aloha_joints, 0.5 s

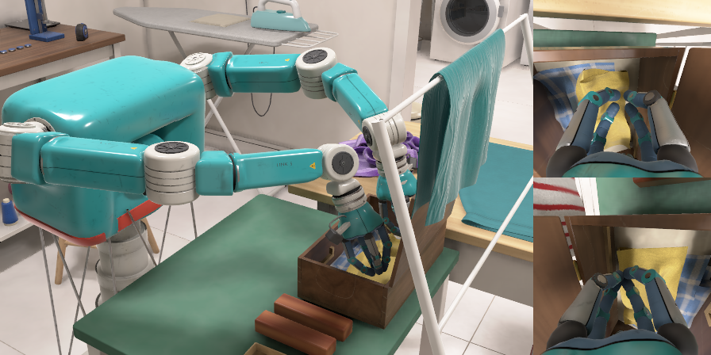R joints 98 10 -78 41 73 -71 -79, 667 2 72, 44 0 -90, -62 72 -31, 0, tips 0 -5 124, 11 0 123, 0 7 124, -9 0 125. L joints 100 35 -92 58 -86 70 89, 662 163 74, 28 4 -96, 69 69 23, 13, tips 0 12 123, 13 0 124, 0 -15 123, -15 0 123. Torso joints 317. Base. Camera 1025 -934 737, -48 76 -44, 85 53 -1
[1.744, 0.604, -1.604, 1.011, -1.502, 1.224, 1.546, 0.11, 0.000, 0.012, 0.123, 0.013, 0.000, 0.124, 0.000, -0.015, 0.123, -0.015, 0.000, 0.123, 1.715, 0.181, -1.358, 0.720, 1.277, -1.241, -1.387, 0.00, 0.000, -0.005, 0.124, 0.011, 0.000, 0.123, 0.000, 0.007, 0.124, -0.009, 0.000, 0.125, 0.317, 0.000, 0.000, 0.000]

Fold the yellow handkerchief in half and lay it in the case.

[1.733, 0.592, -1.609, 0.996, -1.511, 1.211, 1.544, 0.00, 0.000, 0.003, 0.123, 0.003, 0.000, 0.123, 0.000, -0.004, 0.123, -0.005, 0.000, 0.123, 1.704, 0.165, -1.364, 0.693, 1.266, -1.226, -1.397, 0.00, 0.000, -0.001, 0.122, 0.004, 0.000, 0.122, 0.000, 0.000, 0.122, 0.000, 0.000, 0.122, 0.317, 0.000, 0.000, 0.000]
